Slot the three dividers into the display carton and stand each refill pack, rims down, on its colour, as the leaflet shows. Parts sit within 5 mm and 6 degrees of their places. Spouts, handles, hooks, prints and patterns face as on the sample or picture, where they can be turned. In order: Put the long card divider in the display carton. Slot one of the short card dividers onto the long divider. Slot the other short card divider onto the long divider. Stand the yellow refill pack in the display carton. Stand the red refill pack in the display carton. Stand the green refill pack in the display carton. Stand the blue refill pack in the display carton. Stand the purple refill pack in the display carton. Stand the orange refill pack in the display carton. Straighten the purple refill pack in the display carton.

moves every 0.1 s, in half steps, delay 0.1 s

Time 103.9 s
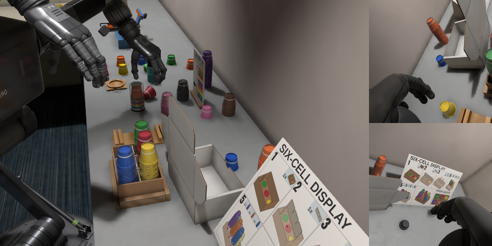C532 R447576420500600500594500465096t515488623i521606624m504606625r487607622l472604602e378572382 L474629531500600499410500543067t515494625i524413626m506412626r490459566l479461560e429585618

L569484622502488499500
L568484620502490499500
L565486620502490499500
L566486622502490499500
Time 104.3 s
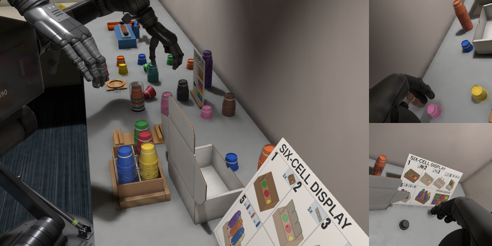C532 R447576420500600500594500465096t515488623i521606624m504606625r487607622l472604602e378572382 L486626553500600500407500537067t515494625i524413626m506412626r490459566l479461560e421594625

L566484622502490499500
L568484620502490499500
L567484619502488499500
L568484620502488499500
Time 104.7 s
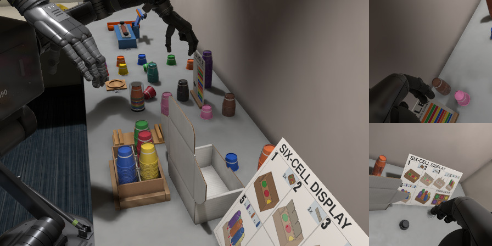C532 R447576420500600500594500465096t515488623i521606624m504606625r487607622l472604602e378572382 L502623580500600500404500529067t515494625i524413626m506412626r490459566l479461560e416599628

L568484620502490499500
L567486619502490499500e519478489
Re496496501 L567490619502490499500e524470486
L567502619502488499500e532466479
